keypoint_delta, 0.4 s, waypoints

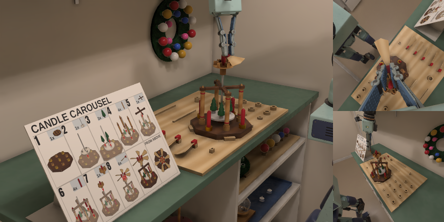R 206 330 1476, 7 96 -27, -96 -1 -28, 11. Base. Camera 649, 0 35 94, 100 0 0

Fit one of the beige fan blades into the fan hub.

R502501527498498501520499502 B500500500
